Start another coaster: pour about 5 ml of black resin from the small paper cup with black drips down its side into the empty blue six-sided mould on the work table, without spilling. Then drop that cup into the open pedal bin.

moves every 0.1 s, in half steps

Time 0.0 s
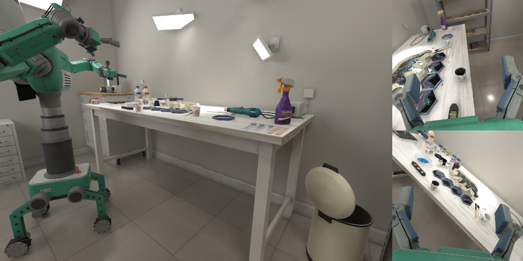C513 R392456477520521596595472487116e322492386 L353479601580519442442498419116e253448692

R496496501 L496498501
R497498505
R498502511498500500494
R499514531494498503500
R499526555491494506488
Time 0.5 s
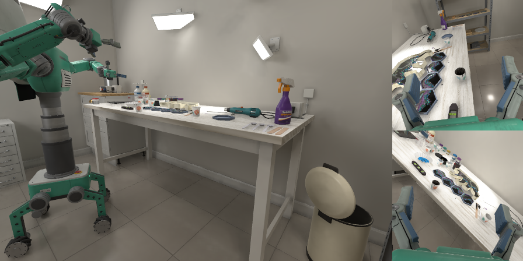C513 R392458479519523596595473488115e324491386 L353479601580519443442498419116e253448692

R498538575487492506500
R500546587483492507495
R501548593483494509500
R500550595483494509495
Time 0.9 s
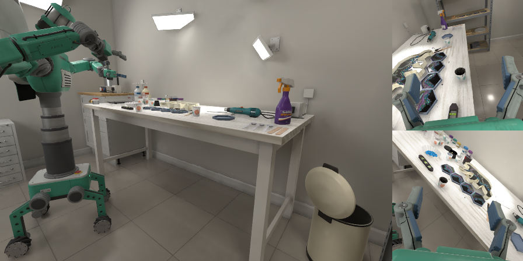C513 R393466494512533594597477495099e334480388 L353479601580519443442498419116e253448692

R499550593483492509500
R499550593483492509495
R501548593483492507500
R501548593483492507495
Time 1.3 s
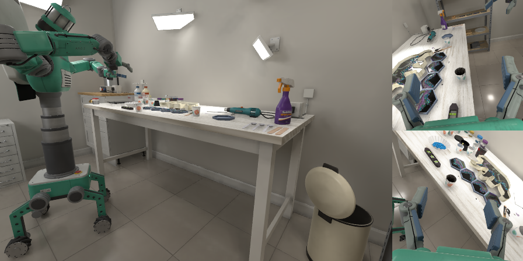C513 R394479517503546589599484505089e352467395 L353479601580519443442498419116e253447692

R501550593483494509500
R502550595483494509497
R501548593485494509500
R501548591487494506500
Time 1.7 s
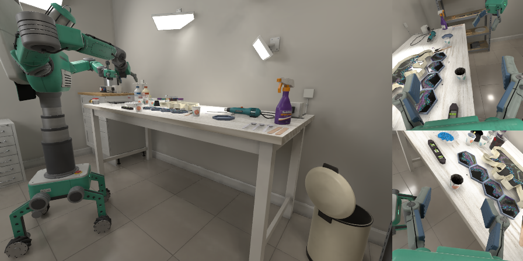C513 R395489534495555583599491511081e370455412 L353479601580519443442498419116e253447692

R500550587488494504500 L498496500
R502550583490496504500e558484596
R501550581492498503500e552496593
R501550579494498503500
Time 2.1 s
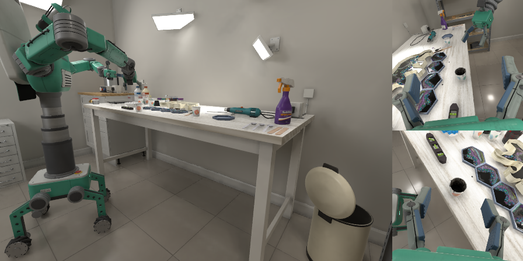C513 R396500552490561578599497516081e383450432 L353479602580519443442498419116e253447692

R502548575496498503500
R503544568496500501500
R500532551496500501500
R499514529
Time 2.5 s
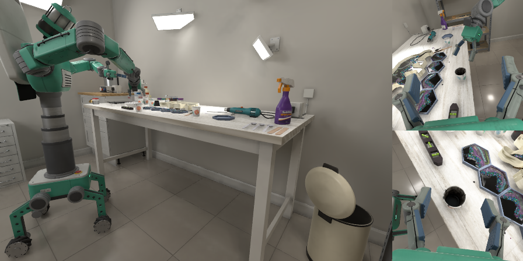C513 R397512569487564575598500518081e389451448 L353479602580519443442498419116e253447692

R500504510
hold
R500496498500500500500
hold
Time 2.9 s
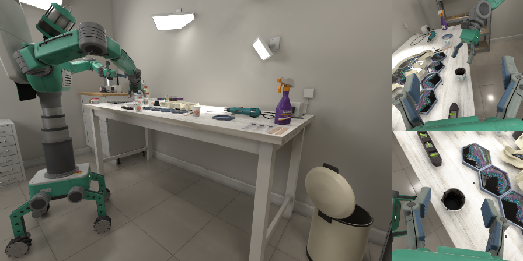C513 R397513570487564575598500518081e390451450 L353479602580519442442498419116e253447692

hold
R498502500
R498508502500500500497
R496528511
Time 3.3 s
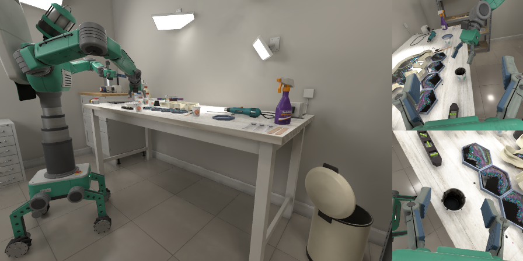C513 R397514571486564575598500518081e390451451 L353479602580519442442498419116e253447692

R493550519500500500494e513532528
R492564524
R492562524502500500490
R493554519
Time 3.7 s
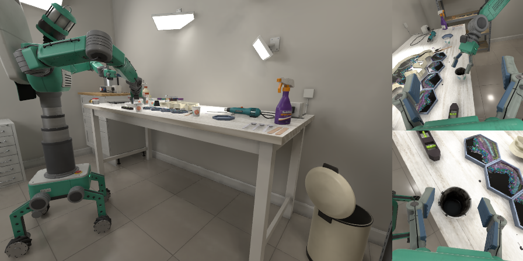C513 R396526576486564575598500518071e393457457 L353479602580519443442498419116e253447692

R494544513
R497530507
R498516502
R498504500
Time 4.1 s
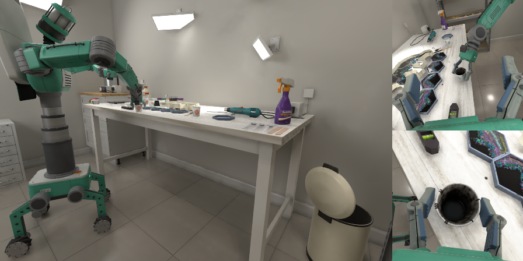C513 R395534578486564576598500518071e394461461 L353479602580519442442498419116e253447692

hold
hold
R498496498500500500471
hold
hold
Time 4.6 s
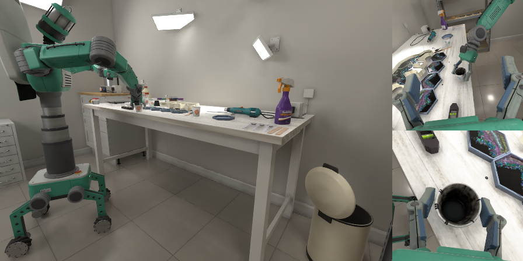C513 R395534578486564576598500518071e394461462 L353479602580519442442498419116e253447692

hold
hold
hold
hold
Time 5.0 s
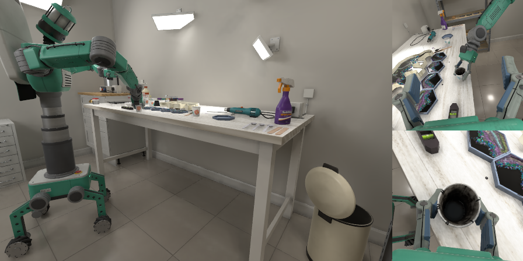C513 R395534578486564575598500518043e394461462 L353479602580519442442498419116e253447692

hold
hold
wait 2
R497494496
hold
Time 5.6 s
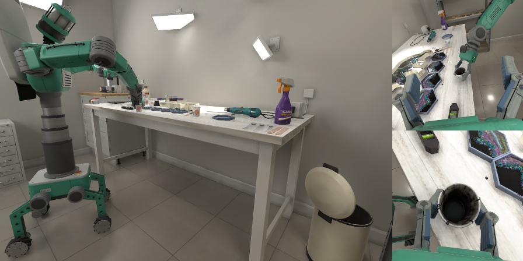C513 R395534578486564575598500518042e394461461 L353479602580519442442498419116e253447692

hold
hold
R498490498
R498478498
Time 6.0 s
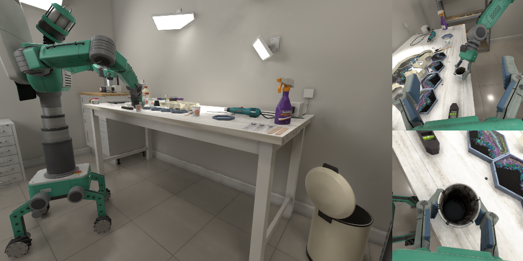C513 R395533578486564576598500518042e394460461 L353479602580519442442498419116e253447692

R498452498e496480490
R499428496e494470487
R502414489500502498500e490460477
R506418477
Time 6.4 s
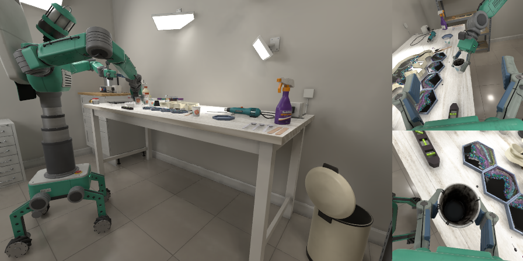C513 R395518577487564575599499517042e392453458 L353479602579519442442498419116e253447692

R516440449500506500500
R527462420500508500500
R532480401500510500500e474512405
R535486393500510502500
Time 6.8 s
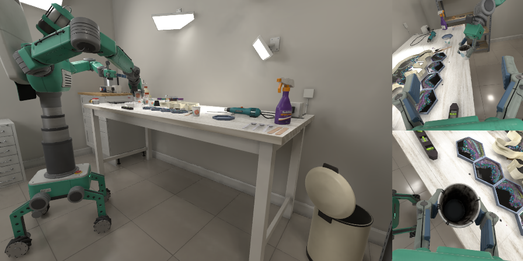C513 R401511560492564576599499511042e387450442 L353479602579519442442498419116e253447692

R537490391500510502500
R537488391500510500500
R535488393500510500500e453526411
R535490393500512500500e450532417
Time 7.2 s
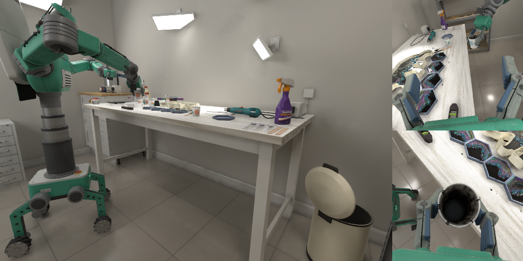C513 R409509537498564577600500503042e377454421 L353479601579519442442498419116e253447692

R537490392498512500500e446534422
R537488394498510500500
R535488395500510500500
R535490393500510500500
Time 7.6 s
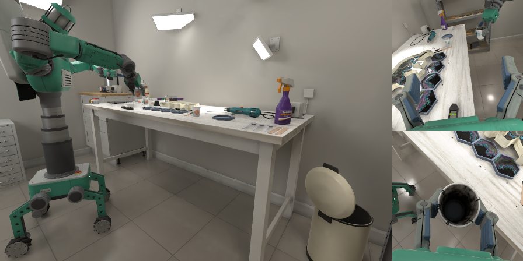C513 R416507514504564577600500494042e365461406 L353479601579519442442498419116e253447692

R537488392498512500500
R537488394498512500500
R537488394498510500500
R536488397500510500500
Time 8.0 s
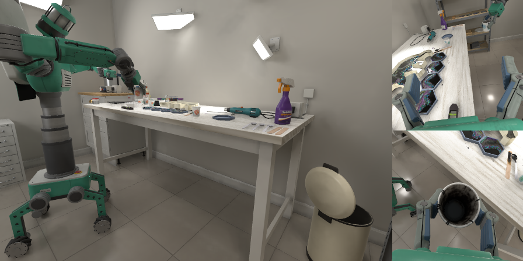C513 R423505494510564576599500487042e353468397 L353479601579519442442498419116e253447692

R534488401500510498500
R530488414498510498500
R521490442498506500500
R509494470498504500500
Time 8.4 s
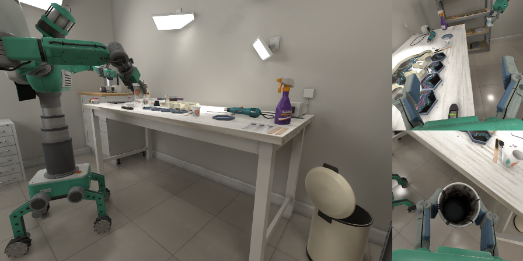C513 R429503475515564575598500481042e347472393 L353479601580519443442498419116e253447692

R503496491
hold
R498496500500500500500
hold
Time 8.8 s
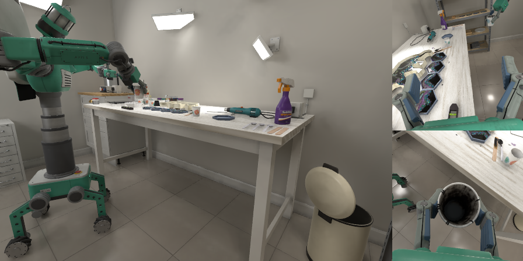C513 R429503474515564575598500480042e347472393 L353479601580519442442498419116e253447692

hold
hold
hold
R496496503
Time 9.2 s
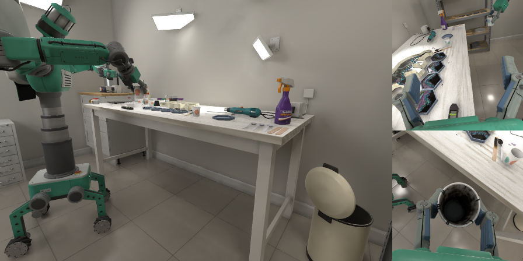C513 R429503474515564575598500480042e347472393 L353479601580519443442498419116e253447692

R497496505
hold
hold
hold
